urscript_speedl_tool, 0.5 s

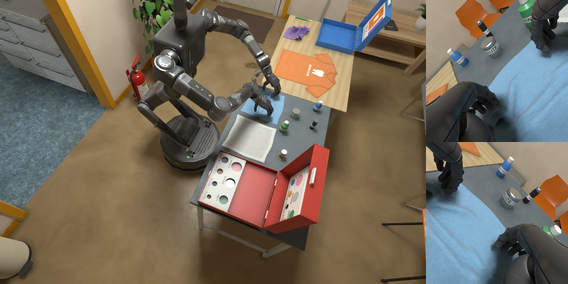R 352 1157 950, 1 100 0, 99 -1 -15, 66, tips 15 6 124, 21 87 125, 4 87 125, -12 88 122, -28 90 109. L 420 1157 1113, 0 100 -1, -80 1 60, 66, tips 15 -6 124, 21 -87 126, 4 -87 125, -12 -88 122, -28 -90 109. Base. Camera 1949, 3 85 52, 100 -3 0

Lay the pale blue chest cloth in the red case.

speedl(in_tool([0.000, -0.001, 0.022, 0.00, 0.00, 0.00]), a=5) # right
rq_move(80) # right
set_thumb([0.000, 0.000, 0.000]) # right
set_index([0.000, 0.000, 0.000]) # right
set_middle([0.000, 0.000, 0.000]) # right
set_ring([0.000, 0.000, 0.000]) # right
set_little([0.000, 0.000, 0.000]) # right
speedl(in_tool([0.000, 0.000, 0.023, 0.00, 0.00, 0.00]), a=5) # left
rq_move(80) # left
set_thumb([0.000, 0.000, 0.000]) # left
set_index([0.000, 0.000, 0.000]) # left
set_middle([0.000, 0.000, 0.000]) # left
set_ring([0.000, 0.000, 0.000]) # left
set_little([0.000, 0.000, 0.000]) # left
set_base([0.000, 0.000, 0.000])
